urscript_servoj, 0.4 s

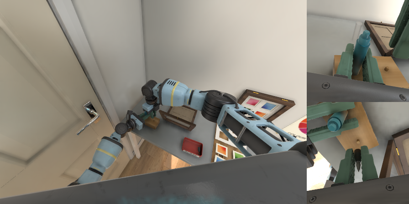R joints 84 10 -86 64 77 -89 -165, 519 -67 97, -9 -7 -99, 63 -77 0, 12. L joints 31 3 -28 73 81 -28 108, 560 -31 66, 61 -77 -18, -79 -62 2, 16. Torso joints 502. Base. Head -8 45. Camera 115 -11 630, 70 -10 -71, -14 -99 0
servoj([1.4716, 0.1823, -1.5084, 1.1216, 1.3364, -1.5591, -2.8836]) # right
rq_move(227) # right
servoj([0.5404, 0.0554, -0.4887, 1.2679, 1.4222, -0.4854, 1.8927]) # left
rq_move(219) # left
set_torso([0.502])
set_base([0.000, 0.000, 0.0000])
set_head([-0.1385, 0.7848])

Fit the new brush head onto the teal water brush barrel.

servoj([1.5334, 0.0434, -1.4522, 0.9064, 1.3679, -1.6190, -2.8148]) # right
rq_move(236) # right
servoj([0.5406, 0.0556, -0.4879, 1.2671, 1.4236, -0.4860, 1.8917]) # left
rq_move(236) # left
set_base([0.000, 0.000, -0.0002])
